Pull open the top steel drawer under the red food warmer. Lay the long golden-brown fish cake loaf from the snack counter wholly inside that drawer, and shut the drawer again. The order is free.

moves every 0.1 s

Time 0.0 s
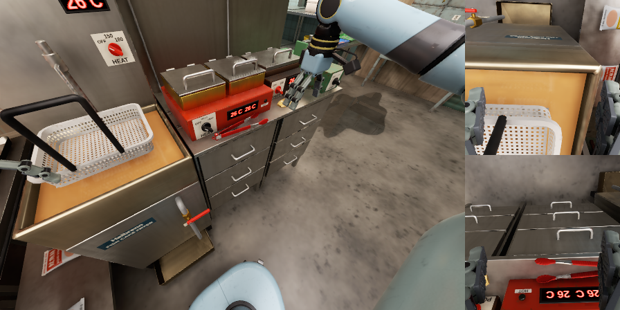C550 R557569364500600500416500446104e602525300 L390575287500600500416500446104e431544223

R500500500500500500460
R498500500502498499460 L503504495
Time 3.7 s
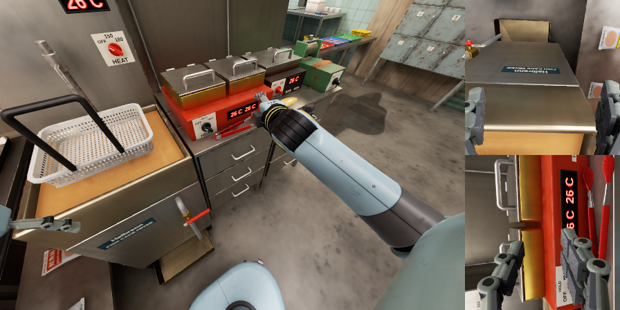C550 R520569359484532593518594471040e575553241 L403590266500600500416500445104e445554201

R500511500e500512500 L500511499e499512500
R500515499e500518500 L500516499e499518500
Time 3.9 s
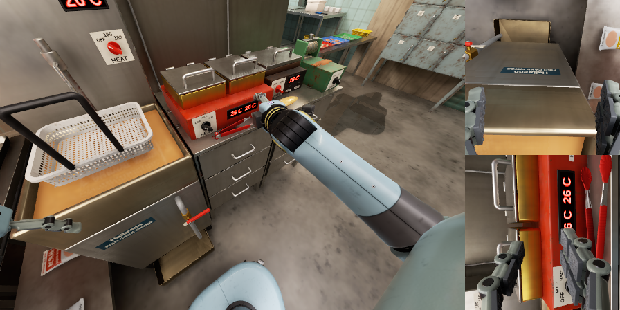C550 R520570359484532593518594471040e575553241 L403590266500600500416500445104e445554201

R500518499e500520500 L500519500e499520501
R500523500e500522500 L500523500e499522501
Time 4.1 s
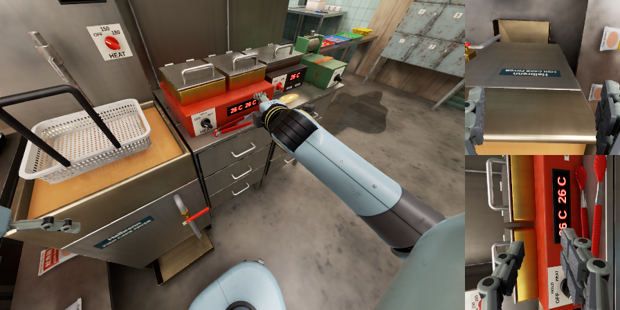C550 R520569359484532593518594471040e575553240 L403590266500600500416500445104e445554201

R500527500e500522500 L500526500e500523500
R500527500e500522499 L500527500e500523499
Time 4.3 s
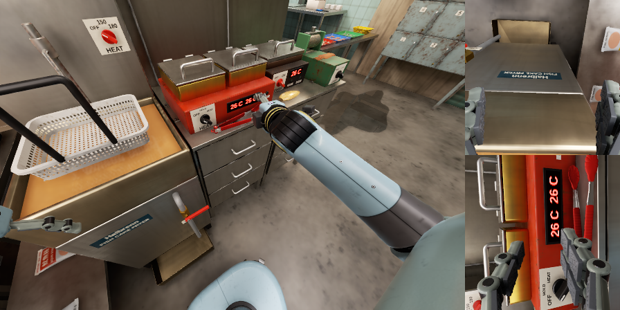C550 R520570359484532593518594471040e575553240 L403591266500600500416500445104e445554201

R500526499e500522499 L501526500e500523500
R500524500e500522500 L501523500e500523500
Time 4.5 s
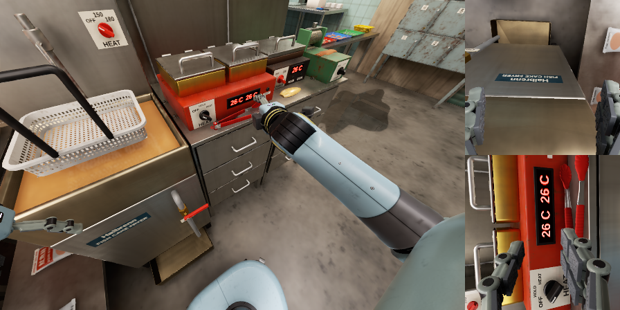C550 R520571359484532593518594471040e575553240 L403592266500600500416500445104e445554201

R500523500e500522500 L500522499e499523500
R500522500e501522500 L500522500e499522500
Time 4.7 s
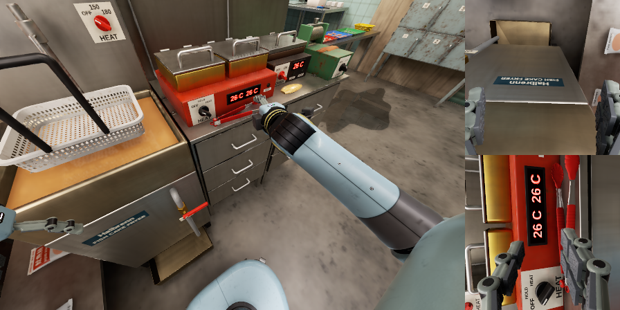C550 R520571359484532593518594471040e575554240 L403592266500600500416500445104e445555201

R500521499e501522500 L500521500e499522501
R501521500e501522500 L500522500e499522501
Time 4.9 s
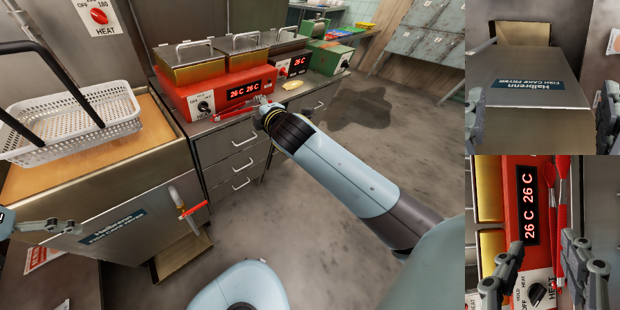C550 R520571358484532593518594471040e575553240 L403592265500600500416500445104e445554201

R501521500e501522500 L500521500e499522501
R500521500e501522500 L500521499e499522501
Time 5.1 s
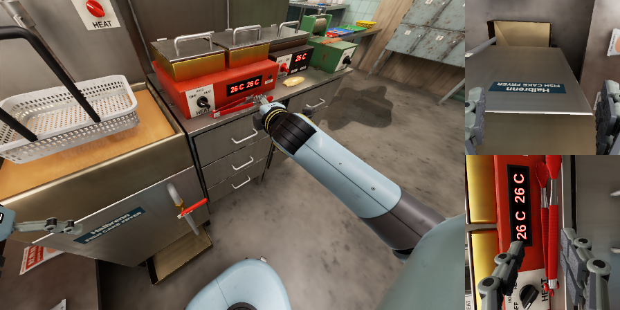C550 R520571358484532593518594471040e575553240 L403592265500600500416500445104e445554200

R500522500e500522500 L500521500e499522501
R500522500e500522500 L500522499e499522501
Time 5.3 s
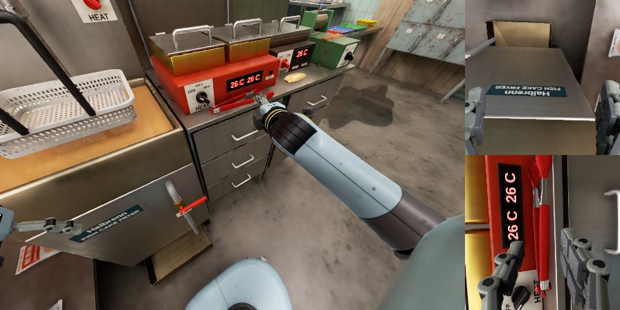C550 R520571358484532593518594471040e575552240 L403592265500600500416500445104e445554200

R500521500e500522500 L501522500e499522501
R500522500e500522500 L501522500e499523501
